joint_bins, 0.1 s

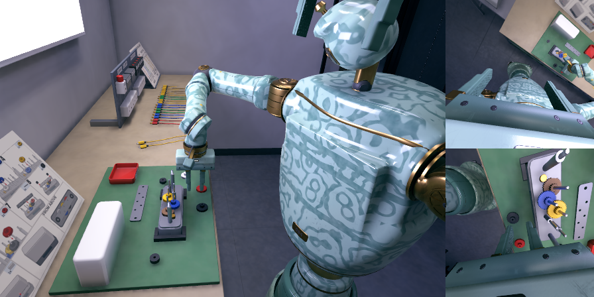R joints 99 69 -104 136 -129 97 148, 343 -271 108, 1 0 -100, 94 -34 1, 28. L joints 170 23 -102 82 -91 144 -173, 298 107 595, 17 0 -99, 0 -100 0, 110. Torso joints 330. Base. Camera 594 389 631, -40 -78 -48, -90 44 4

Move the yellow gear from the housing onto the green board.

138 123 127 115 136 131 118 64 129 127 127 126 127 130 126 255 126 128 128 128
